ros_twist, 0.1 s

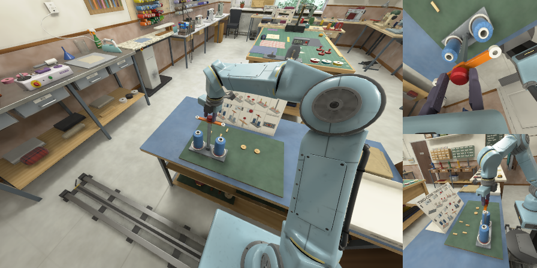R 453 346 276, 0 0 -100, -37 -93 0, 38. Base. Head 23 48. Camera 13 215 676, 62 26 -74, 39 -92 0

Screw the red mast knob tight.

twist: {linear: {x: 0.035, y: -0.001, z: -0.004}, angular: {x: 0.00, y: 0.00, z: 1.89}}
gripper: {position: 0.038}
cmd_vel: {linear: {x: 0.000, y: 0.000}, angular: {z: 0.00}}
head: {pan: 0.00, tilt: 0.00}
